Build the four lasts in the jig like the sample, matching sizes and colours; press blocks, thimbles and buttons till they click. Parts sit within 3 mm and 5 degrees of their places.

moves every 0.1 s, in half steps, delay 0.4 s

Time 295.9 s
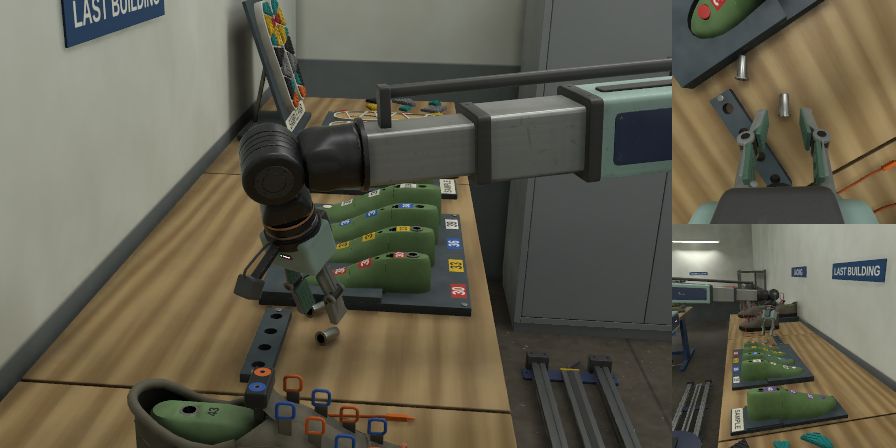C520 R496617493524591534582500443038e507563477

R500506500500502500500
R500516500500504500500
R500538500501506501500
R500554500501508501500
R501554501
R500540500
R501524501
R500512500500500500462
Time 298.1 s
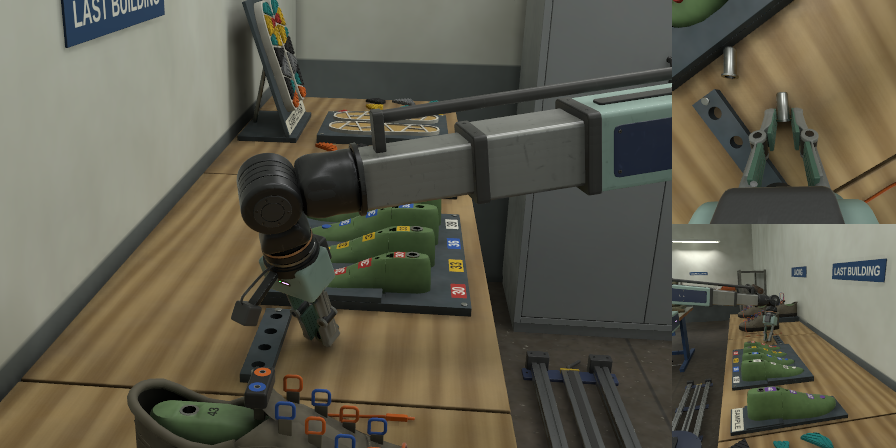C520 R496624493525591533579500439018e506569477

R557456645451506539500
R559462649452508540500
R557466651457506539500
R557466653457506539500
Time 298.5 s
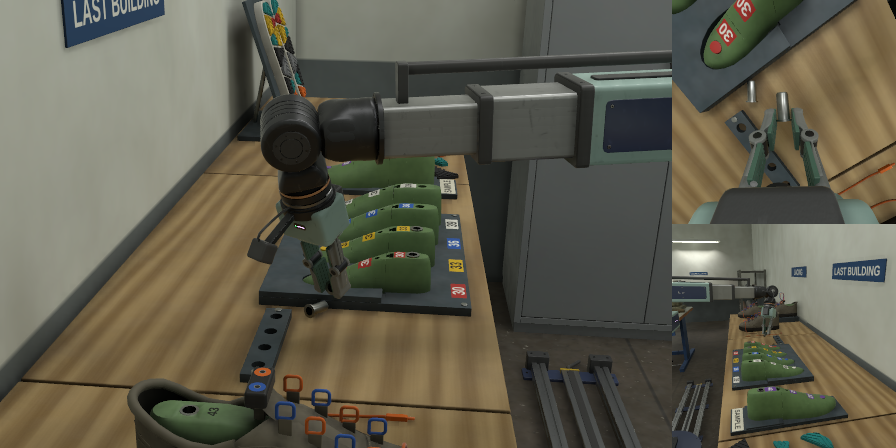C520 R500612502522594528579500439018e514556491

R557466653458506537500
R559466655458506537500
R559464652459508539500
R559464652459508539500
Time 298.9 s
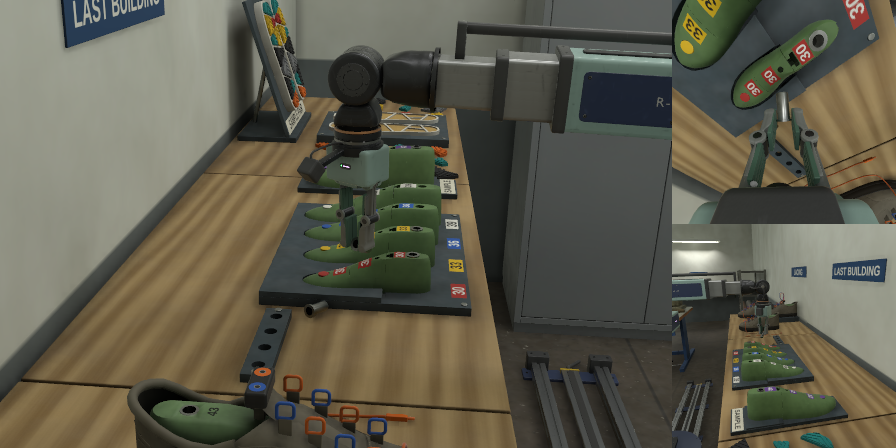C520 R509605524502600501577499436018e534548522

R560464653459506539500
R559464655459506539500
R559464655459506539500
R559464652458506540500
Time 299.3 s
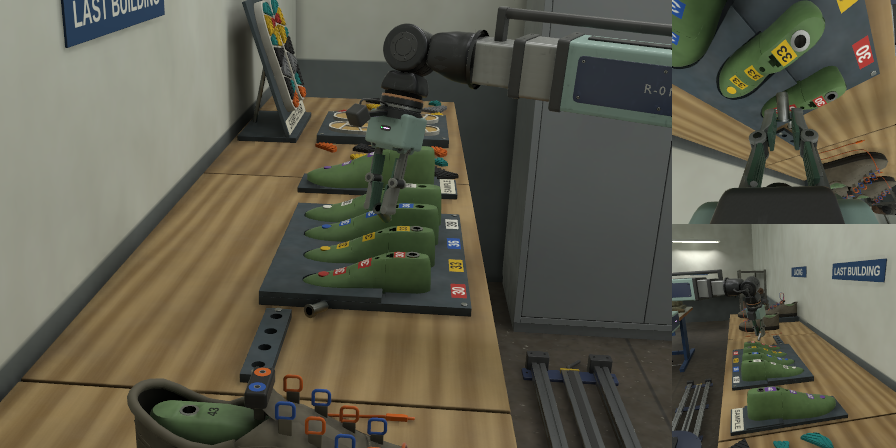C520 R519599551479595476575499433018e552546552

R556468644453508546500
R550476632451508550500
R544490615461506540500
R538504598
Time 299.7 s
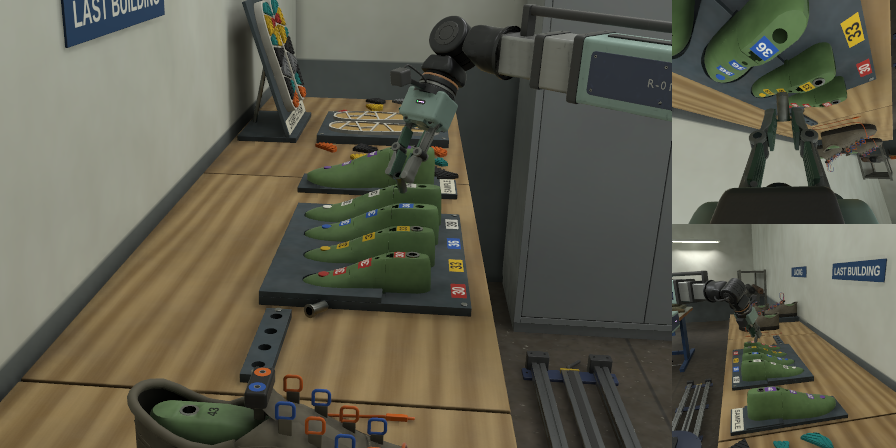C520 R528593575459580457572500431018e569548581

R531526577
R522544558
R513546535
R507538518500500500500
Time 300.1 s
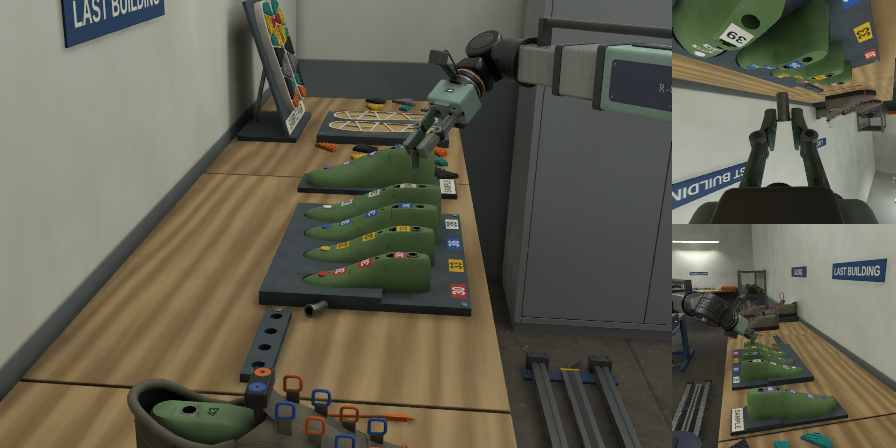C520 R536589596440555442569500428018e583557607

hold
R501512501
hold
hold
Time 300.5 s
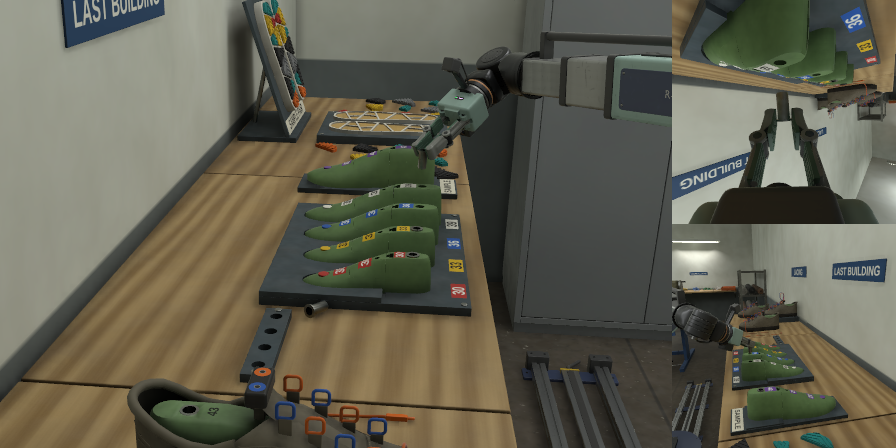C520 R541594607437550440569500428018e587564618

hold
R500506497
R500514497
R500520497
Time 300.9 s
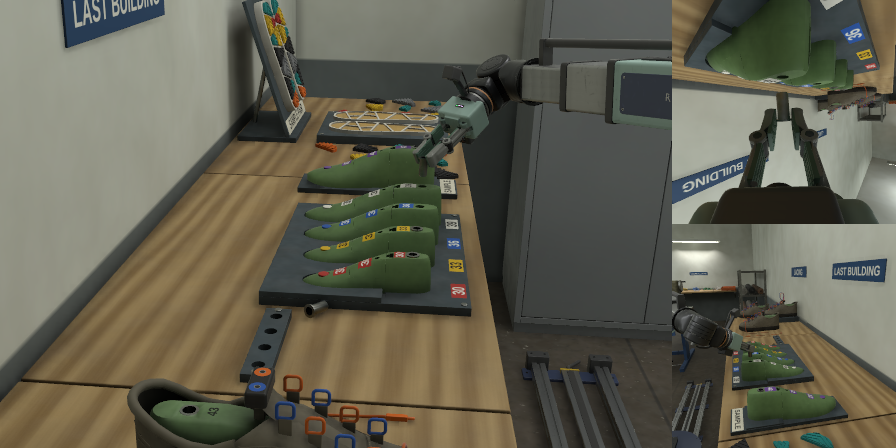C520 R541597607437550440569500428018e588566619

R500524497
R500526497
R500528500499500499500
R499528501496500496500
R497526503494500494500
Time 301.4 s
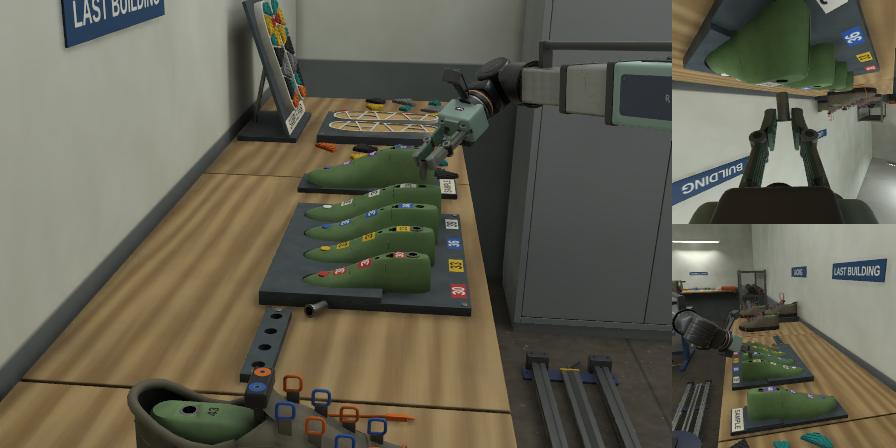C520 R541599607437550440569500428018e588568619

R499518501
hold
hold
R500502500
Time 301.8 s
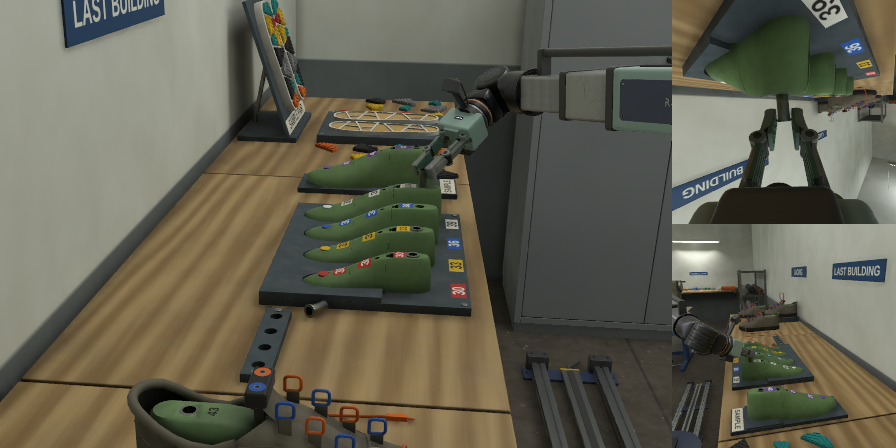C520 R541603607438550440569499428018e587571619

hold
hold
R500500500500500500514
R500498500
